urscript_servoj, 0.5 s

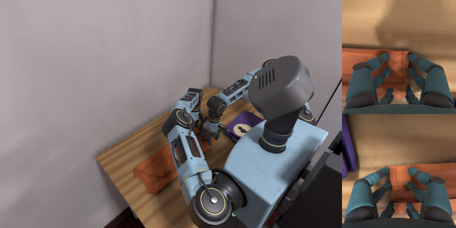R joints 112 45 -115 129 94 -70 -13, 363 -120 17, 4 6 -100, -5 100 6, 37, tips 18 -27 131, 19 26 131, -19 26 131, -19 -26 131. L joints 104 -18 -118 50 122 -79 154, 474 -111 17, -4 6 -100, 5 -100 -6, 37, tips 18 26 131, 19 -27 131, -19 -26 131, -19 26 131. Torso joints 527. Base. Camera -58 407 737, 64 -44 -63, -62 -78 -9
servoj([1.9504, 0.7923, -2.0150, 2.2479, 1.6460, -1.2142, -0.2335]) # right
rq_move(170) # right
set_thumb([0.018, -0.027, 0.131]) # right
set_index([0.019, 0.026, 0.131]) # right
set_middle([-0.019, 0.026, 0.131]) # right
set_ring([-0.019, -0.026, 0.131]) # right
servoj([1.8124, -0.3226, -2.0655, 0.8786, 2.1376, -1.3753, 2.6905]) # left
rq_move(170) # left
set_thumb([0.018, 0.026, 0.131]) # left
set_index([0.019, -0.027, 0.131]) # left
set_middle([-0.019, -0.026, 0.131]) # left
set_ring([-0.019, 0.026, 0.131]) # left
set_torso([0.527])
set_base([0.000, 0.000, 0.0000])

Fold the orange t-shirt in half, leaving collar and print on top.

servoj([1.9380, 0.7559, -2.0062, 2.2393, 1.6391, -1.2037, -0.2035]) # right
rq_move(202) # right
set_thumb([0.018, -0.020, 0.131]) # right
set_index([0.019, 0.018, 0.131]) # right
set_middle([-0.019, 0.017, 0.131]) # right
set_ring([-0.019, -0.017, 0.131]) # right
servoj([1.8234, -0.2826, -2.0665, 0.9398, 2.1318, -1.3607, 2.7027]) # left
rq_move(203) # left
set_thumb([0.019, 0.019, 0.131]) # left
set_index([0.019, -0.020, 0.131]) # left
set_middle([-0.019, -0.018, 0.131]) # left
set_ring([-0.019, 0.018, 0.131]) # left
